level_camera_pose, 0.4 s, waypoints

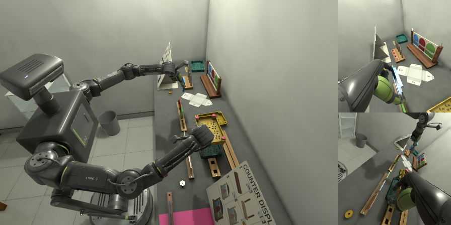R 55 683 478, 0 100 -1, -10 1 100, 13, tips 15 27 125, 15 67 126, 7 43 74, -10 40 66, -21 39 59. L 36 667 976, 38 93 1, 10 -3 -100, 54, tips 15 -1 125, 15 -93 126, 6 -45 63, -10 -43 56, -22 -42 51. Base. Camera 925, -6 69 72, 100 8 0
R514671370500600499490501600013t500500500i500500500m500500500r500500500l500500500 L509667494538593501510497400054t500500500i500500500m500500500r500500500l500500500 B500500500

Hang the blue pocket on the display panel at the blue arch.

R514671370500600499490501600012m500499499l501500499 L509667494538593501510497401038t501492500i501508501m500501500l501501500 B580570500
